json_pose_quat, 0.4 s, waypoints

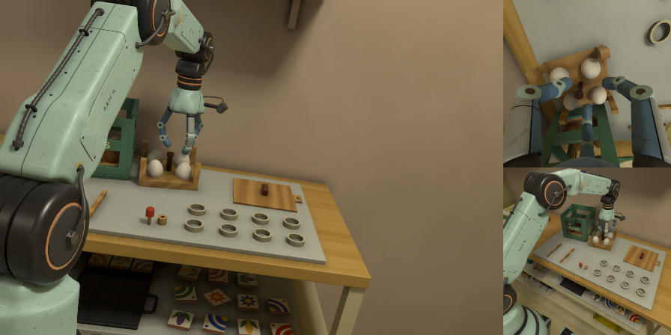R 566 -154 118, 0 0 -100, -78 63 0, 52, tips 0 -34 146, 30 17 147, -29 17 147. Base. Camera -518 -192 488, 93 -13 -35, -7 -98 18
{"arm": {"position": [0.566, -0.154, 0.118], "rotation": [0.002, -0.431, 0.902, -0.001], "gripper": 0.052, "thumb": [0.000, -0.034, 0.146], "index": [0.030, 0.017, 0.147], "middle": [-0.029, 0.017, 0.147]}, "base": [0.000, 0.000, 0.000]}

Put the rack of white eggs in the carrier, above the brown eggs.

{"arm": {"position": [0.588, -0.128, 0.110], "rotation": [-0.002, -0.437, 0.900, -0.002], "index": [0.030, 0.017, 0.146], "middle": [-0.030, 0.017, 0.146]}}
